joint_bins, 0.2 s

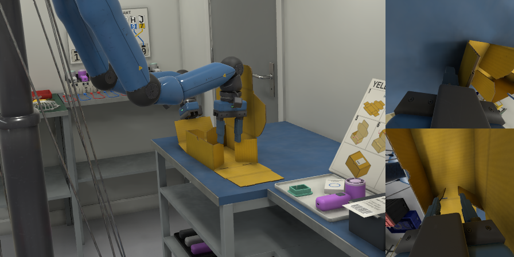R joints -15 17 83 2 -104 -75, 506 -90 86, -8 1 -100, 100 1 -8, 49. L joints 12 13 74 23 -92 -12, 504 220 23, 1 -41 -91, 2 -91 41, 0. Torso joints 809. Base. Camera -186 -1658 534, 33 91 -23, 93 -35 -6

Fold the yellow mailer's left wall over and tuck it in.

128 128 127 128 128 128 137 111 126 132 99 134 144 0 128 128 128 128
